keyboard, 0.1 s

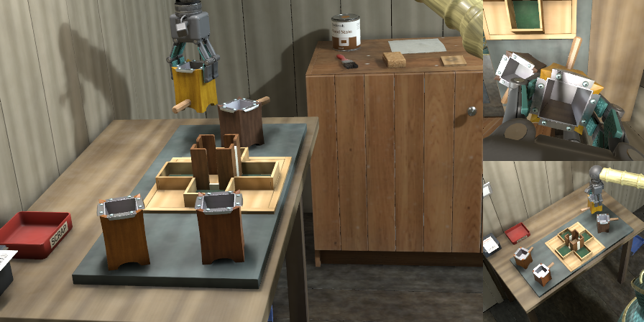R -157 529 1882, -1 100 0, -88 -1 47, 80. Camera 727, -3 38 93, 100 8 0

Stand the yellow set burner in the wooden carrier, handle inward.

> d2 r14 s17 e7 x12
